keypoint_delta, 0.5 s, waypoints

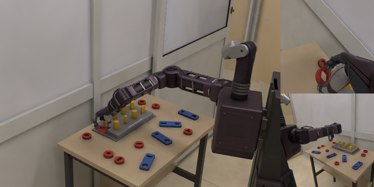R -127 973 1595, 0 100 1, -91 0 41, 38, tips 13 13 104, 20 63 105, 5 64 105, -8 34 53, -18 33 48. Base. Camera 1051, 2 44 90, 100 -5 0

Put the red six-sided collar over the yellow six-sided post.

R558481577489500505518501496t501515497i499490498m500492498r500500496l501501496
